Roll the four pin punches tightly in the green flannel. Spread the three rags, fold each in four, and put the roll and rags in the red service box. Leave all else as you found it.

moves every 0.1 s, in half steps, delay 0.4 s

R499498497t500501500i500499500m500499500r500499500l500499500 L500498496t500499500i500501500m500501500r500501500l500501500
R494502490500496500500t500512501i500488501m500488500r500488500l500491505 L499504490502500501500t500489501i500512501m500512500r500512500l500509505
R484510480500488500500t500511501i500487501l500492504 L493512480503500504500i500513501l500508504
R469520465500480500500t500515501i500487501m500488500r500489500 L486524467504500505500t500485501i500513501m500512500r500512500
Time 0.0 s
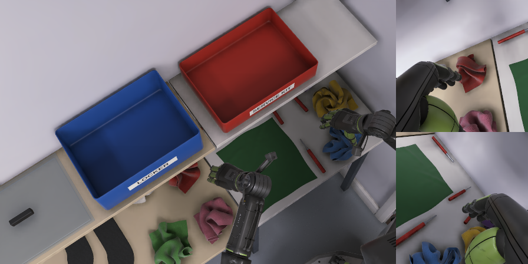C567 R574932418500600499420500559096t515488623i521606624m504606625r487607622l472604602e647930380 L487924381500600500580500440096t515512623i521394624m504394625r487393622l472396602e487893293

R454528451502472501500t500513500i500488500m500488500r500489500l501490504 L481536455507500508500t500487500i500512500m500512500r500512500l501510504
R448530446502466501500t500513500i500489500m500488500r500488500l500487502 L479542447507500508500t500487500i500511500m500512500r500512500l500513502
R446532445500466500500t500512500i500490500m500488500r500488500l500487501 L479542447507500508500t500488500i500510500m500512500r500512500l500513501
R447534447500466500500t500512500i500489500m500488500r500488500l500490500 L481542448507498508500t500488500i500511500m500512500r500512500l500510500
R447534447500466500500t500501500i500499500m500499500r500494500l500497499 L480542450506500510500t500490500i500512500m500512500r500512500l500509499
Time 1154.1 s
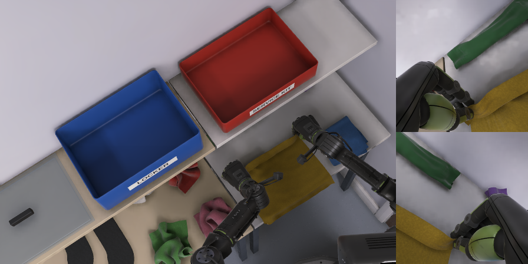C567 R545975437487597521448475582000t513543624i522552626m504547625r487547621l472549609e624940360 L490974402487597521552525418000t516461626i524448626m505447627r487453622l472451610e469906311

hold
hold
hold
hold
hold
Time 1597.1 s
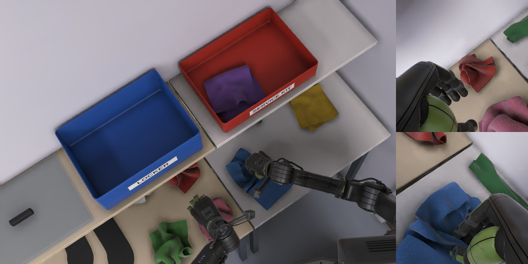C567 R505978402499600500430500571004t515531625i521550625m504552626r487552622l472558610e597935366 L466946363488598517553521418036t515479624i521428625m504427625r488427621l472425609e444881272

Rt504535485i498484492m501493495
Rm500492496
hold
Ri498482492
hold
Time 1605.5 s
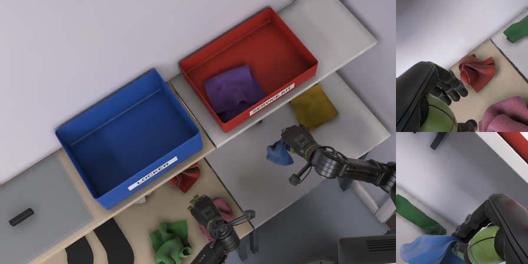C567 R530919408481594528446466577001t514535625i521551626m504551626r487548622l472549609e614928379 L466946363488598517553521418036t515479624i521428625m504427625r488427621l472425609e444880272

R522440510509502508500
R518442508509502505500
R517440507509502505500
R516438509509502505500
R515438511509500505500
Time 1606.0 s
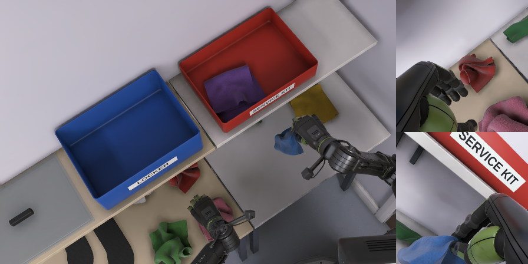C567 R537902412475590537449456574000t514536625i521551626m504551626r487548622l472549609e615923383 L466946363488598517553521418036t515479624i521428625m504427625r488427621l472425609e444880272

R515440511507500504500
R515440511506502506500e494466524
R515438511508502507500
R516438509509502505500
R514440508509502505500
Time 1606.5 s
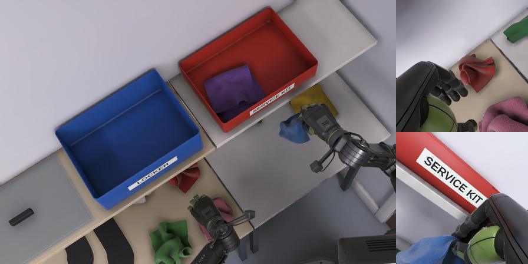C567 R541886415471585544453447571000t514536625i521551626m504552626r487548622l472549609e613916389 L466946363488598517553521418036t515479624i521428625m504427625r488427621l472425609e444880272

R514440508509502505500
R514442508508502507500
R512452507506500506500r500499499
R509464505505500503500
R505480503
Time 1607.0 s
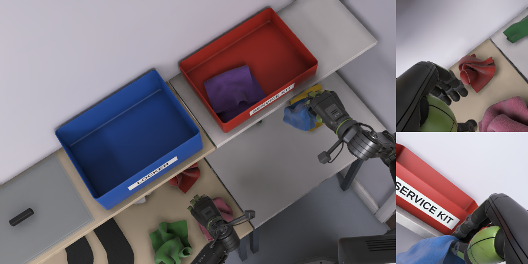C567 R544869419468580551456440567000t514536625i521551626m504552626r487548622l472549609e611907395 L466946363488598517553521418036t515479624i521428625m504427625r488427621l472425609e444880272

hold
hold
hold
hold
R502498497
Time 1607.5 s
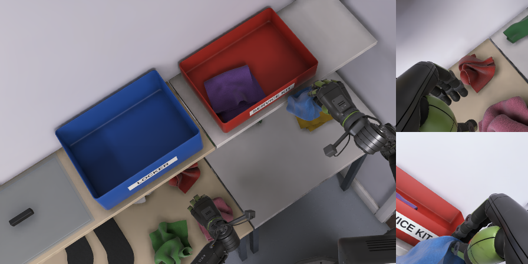C567 R546858421466576555459435564000t514536625i521551626m504552626r487547622l472549609e609900398 L466946363488598517553521418036t515479624i521428625m504427625r488427621l472425609e444880272

hold
R502498497
hold
hold
hold
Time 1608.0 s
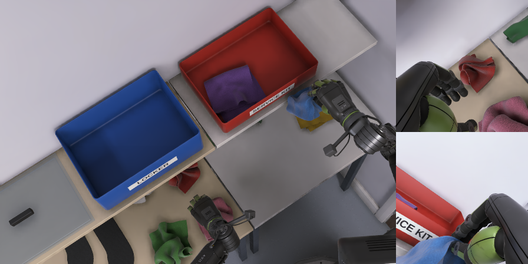C567 R546858421466576555459435564000t514536625i521551626m504552626r487547622l472549609e609901398 L466946363488598517553521418036t515479624i521428625m504427625r488427621l472425609e444880272

R499498506495496504500
R497498514489492508500
R493498521485486510500
R489496528483484514500
R489498533480482516500
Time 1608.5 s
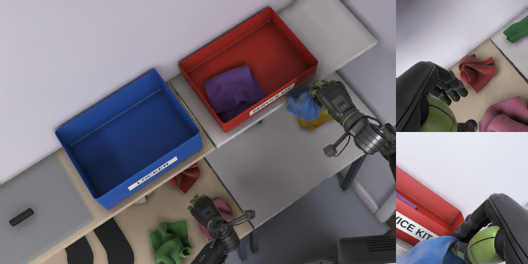C567 R546858421465576554459435564000t514536625i521551626m504552626r487547622l472549609e609901398 L466946363488598517553521418036t515479624i521428625m504427625r488427621l472425609e444880272

R489498533480482516500
R488498530482486513500
R486498529485488510500
R483498530488492505500
R483498530490494501500
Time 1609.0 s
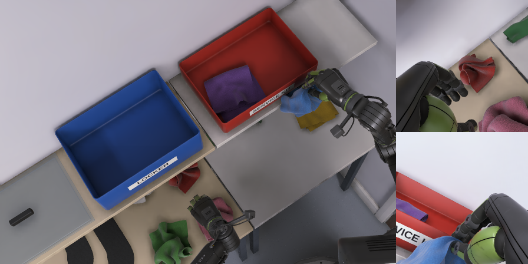C567 R542858428450579535457442569000t514536625i521551626m504552626r487547622l472549609e608903397 L466946363488598517553521418036t515479624i521428625m504427625r488427621l472425609e444880272

R484498528493498501500
R485500526494500499500
R483500527493500496500
R482500529494500494500
R482500529496502495500
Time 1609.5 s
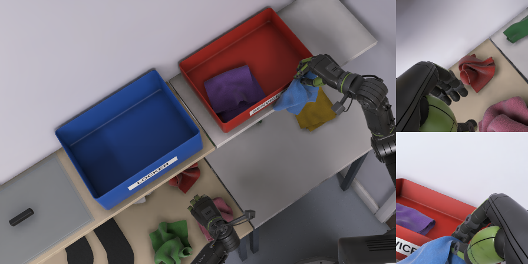C567 R537858436443580520453449572001t514536625i521551626m504552626r487547622l472549609e605902397 L466946363488598517553521418036t515479624i521428625m504427625r488427621l472425609e444880272

R482502529496502495500 L501498498
R483502527497502494500
R484500525498502492500
R484500525498502492500
R484500525497504494500
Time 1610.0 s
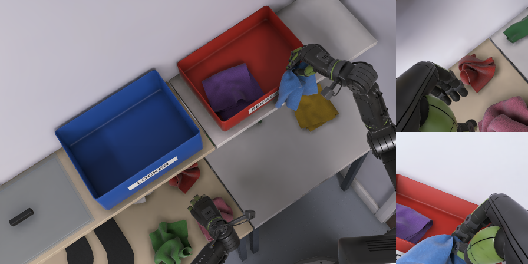C567 R532859444447583515452455575000t514536625i521551626m504551626r487548622l472549609e601897398 L466946363488598517553521418036t515479624i521428625m504427625r488427621l472425609e444880272

R487500520497502494500
R492500514498502495500
R498498508
hold
hold
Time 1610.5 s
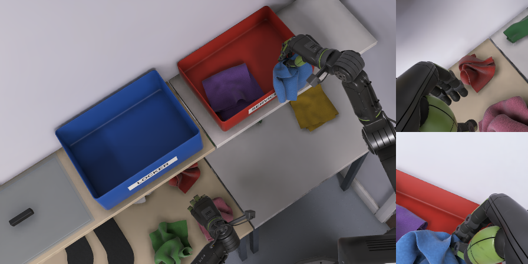C567 R527860451453587513450462578000t514536625i521551626m504551626r487548622l472549609e597890400 L466946363488598517553521418036t515479624i521428625m504427625r488427621l472425609e444880272

R502498497
hold
hold
hold
hold
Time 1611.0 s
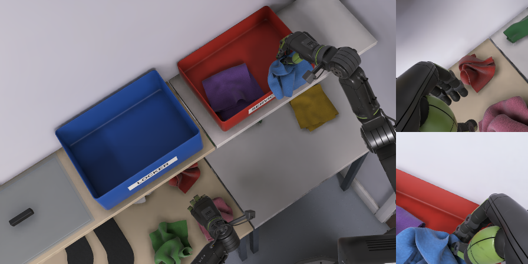C567 R526861453455588513450463578000t514536625i521551626m504551626r487548622l472549609e596888400 L466946363488598517553521418036t515479624i521428625m504427625r488427621l472425609e444880272

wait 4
R505484491505502498500
R509470480509504496500
R515458465515506494500
R520456452521506496500
R526464441523508499500
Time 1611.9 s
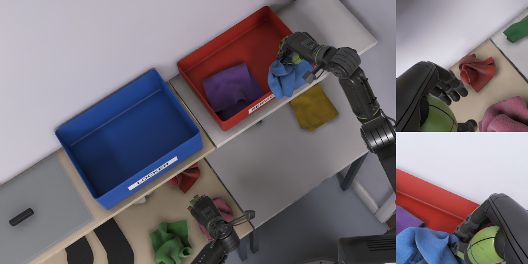C567 R526860453455588514450463578000t514536625i521551626m504551626r487548622l472549609e596888400 L466946363488598517553521418036t515479624i521428625m504427625r488427621l472425609e444880272

R531474437523508499500
R533484433522506501500
R531494432522506501500
R527504435520506502500
R523516439516506500500
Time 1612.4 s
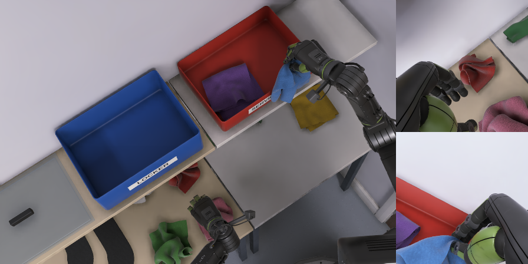C567 R531851442459585532454451574000t514536625i521551626m504551626r487548622l472549609e598887400 L466946363488598517553521418036t515479624i521428625m504427625r488427621l472425609e444880272

R517532445511506497500
R509544450506504497500
R505554455502504497500
R503560458498504495500
R501562462497502494500
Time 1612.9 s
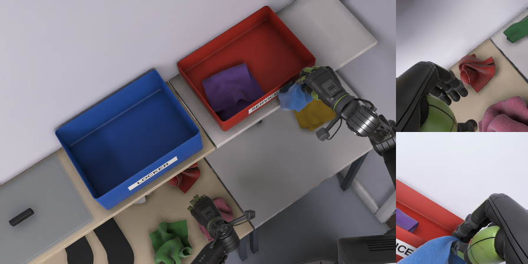C567 R539852425461577550459437565000t514536625i521551626m504552626r487548622l472549609e603894399 L466946363488598517553521418036t515479624i521428625m504427625r488427621l472425609e444880272

R499564465495502493500
R496566470492500493500
R494566474492500493500
R496568475491500492500
R496568475488500493500e513532480
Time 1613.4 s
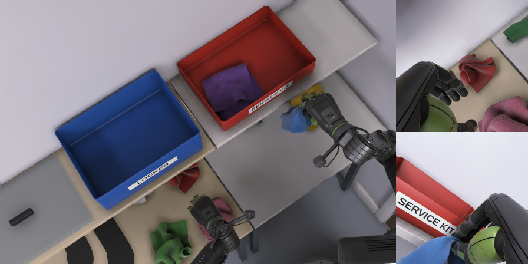C567 R540868414466579552458438566000t514536625i521551626m504552626r487548622l472549609e606904396 L466946363488598517553521418036t515479624i521428625m504427625r488427621l472425609e444880272

R495568476488500493500
R497568477490500494500
R495566476490500494500
R495566476491500492500
R496554482492500493500
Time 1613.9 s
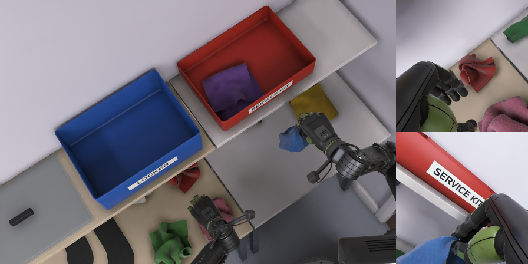C567 R538887407472585544454447572000t514536625i521551626m504552626r487548622l472549609e609915390 L466946363488598517553521418036t515479624i521428625m504427625r488427621l472425609e444880272

R498538487493500496500
R499518493
hold
hold
hold
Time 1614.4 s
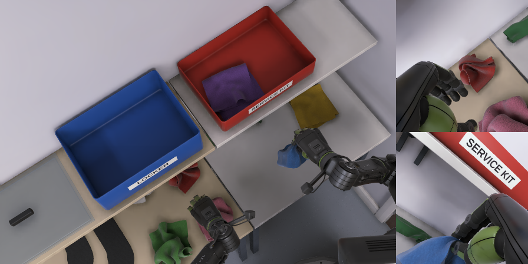C567 R537905401477590537452457576000t514536625i521551626m504552626r487548622l472549609e612924383 L466946363488598517553521418036t515479624i521428625m504427625r488427621l472425609e444880272

hold
hold
R503496499
hold
hold
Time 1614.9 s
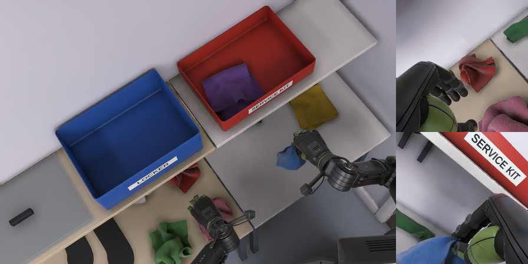C567 R536906400477591536451458576000t514536625i521551626m504551626r487548622l472549609e613925382 L466946363488598517553521418036t515479624i521428625m504427625r488427621l472425609e444880272

R503498499
hold
hold
hold
R504510493498500499500
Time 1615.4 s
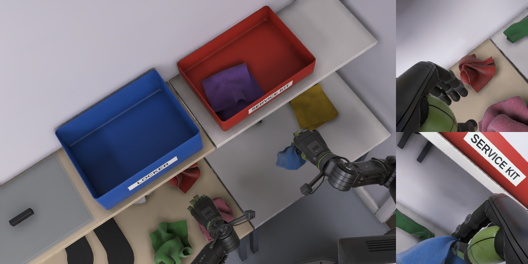C567 R536906400477591536451458576000t514536625i521551626m504551626r487548622l472549609e613925382 L466946363488598517553521418036t515479624i521428625m504427625r488427621l472425609e444880272

R504522484497500498500
R506534476493500496500
R507542472491500495500
R508548470492500493500e515516481
R508550470492500493500e517516482
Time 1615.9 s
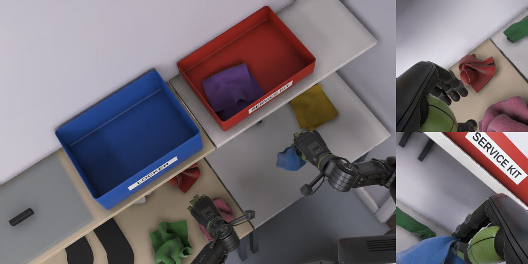C567 R537907400477591535451458577000t514536625i521551626m504551626r487548622l472549609e613925382 L466946363488598517553521418036t515479624i521428625m504427625r488427621l472425609e444880272

R506550469491500495500
R506548469491500495500
R506548469490500494500
R508548470490500494500
R506550473491500495500
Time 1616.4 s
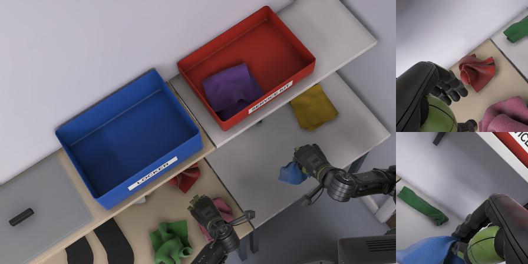C567 R538921392482594528449467580000t514536625i521551626m504551626r487547622l472549609e617930377 L466946363488598517553521418036t515479624i521428625m504427625r488427621l472425609e444880272

R502550476493500496500
R498550483496500495500
R493552492495500497500e515506485
R489552503497500498500e514504492
R485552510497500498500e509504491
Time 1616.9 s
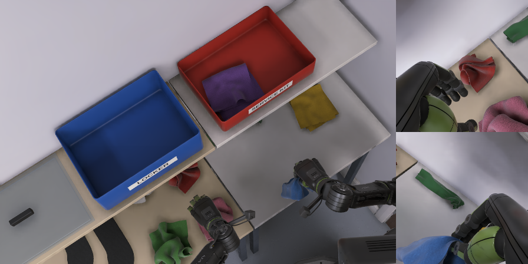C567 R540934384487597520448476582000t514536625i521551626m504551626r487547622l472549609e621935369 L466946363488598517553521418036t515479624i521428625m504427625r488427621l472425609e444880272

R482548515
R479546521498500499500
R479544525497500498500
R477542528
R475540532498500499500
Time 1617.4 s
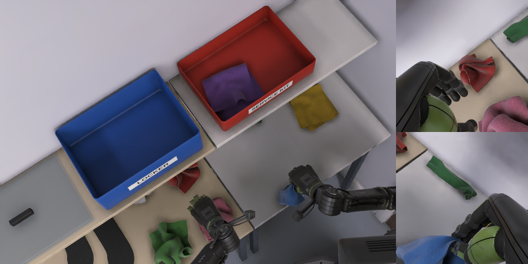C567 R536950383490598516447481583000t514536625i521551626m504551626r487547622l472549609e624938365 L466946363488598517553521418036t515479624i521428625m504427625r488427621l472425609e444880272

R477540533498500499500
R476538535496500500500
R475538536496500500500
R473536535497500498500e473494515
R474534534497500498500
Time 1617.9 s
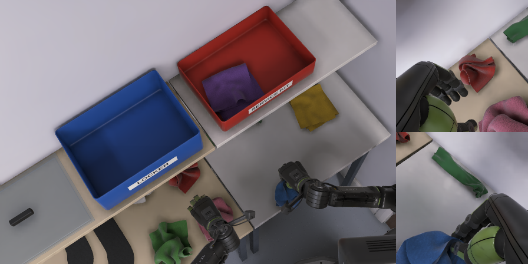C567 R530962391492599514447484583000t514536625i521551626m504551626r487547622l472549609e622938364 L466946363488598517553521418036t515479624i521428625m504427625r488427621l472425609e444880272

R480526528497500498500
R487518520
R494508510
R501500503500500500500
hold
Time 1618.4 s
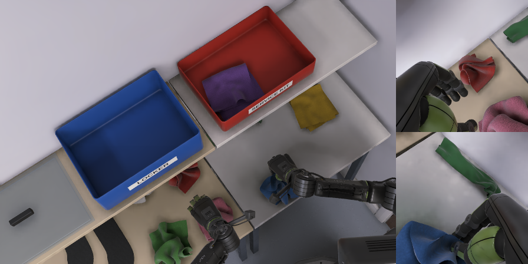C567 R522973400494599509447489584000t514536625i521551626m504551626r487547622l472549609e615937367 L466946363488598517553521418036t515479624i521428625m504427625r488427621l472425609e444880272

hold
hold
hold
hold
hold
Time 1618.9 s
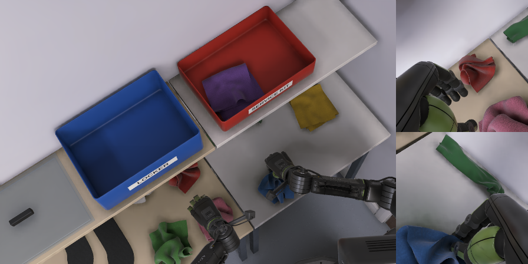C567 R521975402495599509447490584000t514536625i521551626m504551626r487547622l472549609e613937368 L466946363488598517553521418036t515479624i521428625m504427625r488427621l472425609e444880272

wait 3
R500498500t504527489i499485494m501494496r500504501l499504501
R499500502t502507496i500503499m500508499r500512501l498514502
Rt500487500i500520500m500518500r499523502l499525501
R499498502t500482500i500524500m500523500r500523501
R498498503t500479501i499522499m500518500r501514499
R500498504t500490500i499510499m500508499r501508498l502507499
R501498503i499502500
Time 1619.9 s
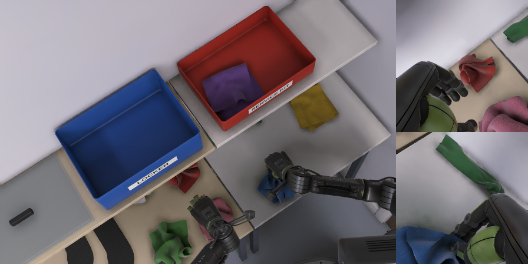C567 R521975403495599509447490584001t515536625i523551626m504554626r487552622l471554610e613937368 L466946363488598517553521418036t515479624i521428625m504427625r488427621l472425609e444880272

R501498503
R499498502i500499500
R499498502
hold
hold
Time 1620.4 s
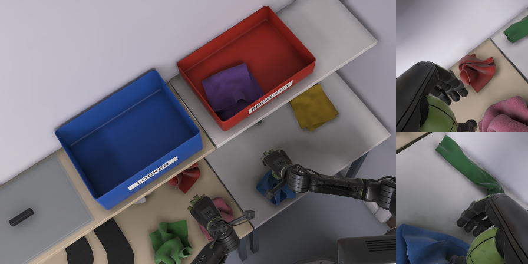C567 R520975404495599509447490584042t515518624i521576625m504575625r488575622l473577609e612937368 L466946363488598517553521418036t515479624i521428625m504427625r488427621l472425609e444880272

hold
R503486504499500502500
R502470508
R508456514
R515452518
R527454522
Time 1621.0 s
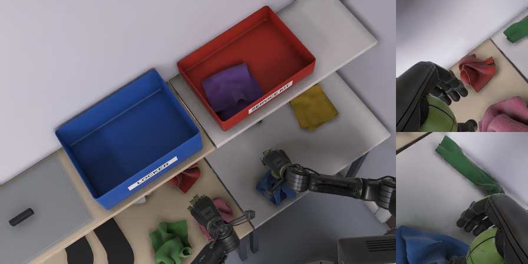C567 R519975404495599509447490584042t515518624i521575625m504575625r487576622l473578609e612936368 L466946363488598517553521418036t515479624i521428625m504427625r488427621l472425609e444880272

R539462520498500499500
R550470521
R556478522498500499500e547480519
R560480524497500498500
R557478525
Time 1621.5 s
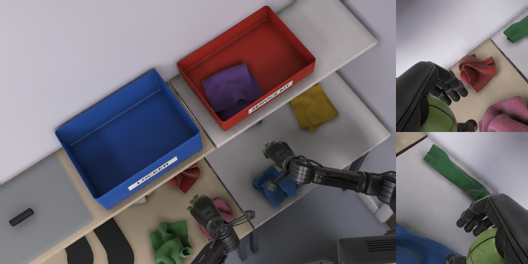C567 R522965408494599509447490584042t515518624i521575625m504575625r487576622l473578609e614934372 L466946363488598517553521418036t515479624i521428625m504427625r488427621l472425609e444880272

R548482517498500499500
R533488511
R518492505
hold
hold
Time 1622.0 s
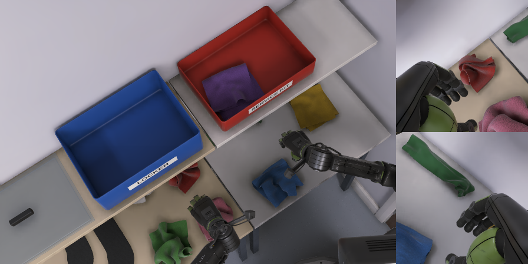C567 R535959414495600506447492584042t515518624i521575625m504575625r487576622l473578609e626929376 L466946363488598517553521418036t515479624i521428625m504427625r488427621l472425609e444880272

hold
hold
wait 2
R498500499
hold
R501498498
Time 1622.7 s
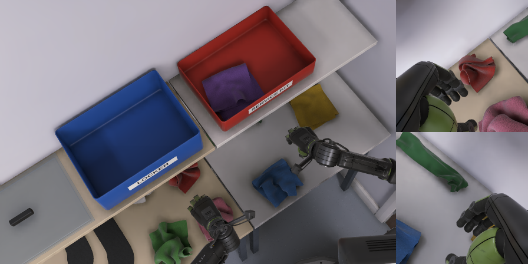C567 R541957417496600506447493584042t515518624i521575625m504575625r487576622l473578609e630928377 L466946363488598517553521418036t515479624i521428625m504427625r488427621l472425609e444880272

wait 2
Re490516485
Re477534467
Re471540458
Re467538456
Re468532459
hold
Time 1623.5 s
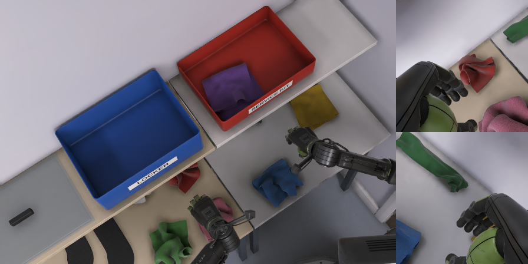C567 R541957417496600506447492584042t515518624i521575625m504575625r487576622l473578609e629929376 L466946363488598517553521418036t515479624i521428625m504427625r488427621l472425609e444880272

hold
hold
R504498500
R517498507
R531496515498498499500
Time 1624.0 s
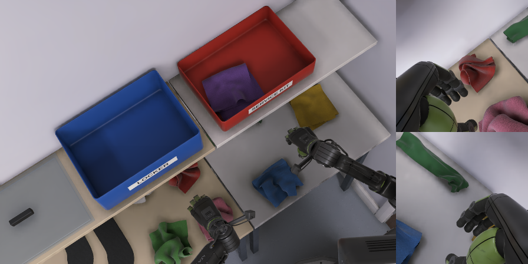C567 R541957417495600506447492584042t515518624i521575625m504575625r487576622l473578609e622938366 L466946363488598517553521418036t515479624i521428625m504427625r488427621l472425609e444880272

R547494526
R560494536500500500500
R567494540
R564494538
R550494530
